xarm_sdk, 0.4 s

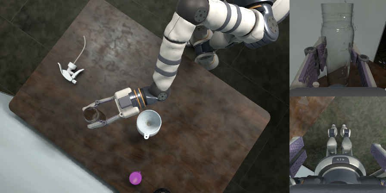R 281 17 343, 0 0 -100, 0 -100 0, 120. L 612 408 273, 98 20 -4, 20 -98 0, 44. Camera 464 515 1252, -3 -14 -99, -99 16 0
right.set_servo_cartesian([280.8, 17.1, 343.1, -180.0, -0.2, 0.0])
right.set_gripper_position(850)
left.set_servo_cartesian([611.9, 408.5, 273.1, -175.6, -87.7, 7.0])
left.set_gripper_position(311)

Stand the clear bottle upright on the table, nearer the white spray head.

right.set_servo_cartesian([280.8, 17.1, 343.3, -180.0, -0.1, 0.0])
left.set_servo_cartesian([638.3, 355.4, 176.6, -187.0, -87.9, 12.4])
left.set_gripper_position(247)
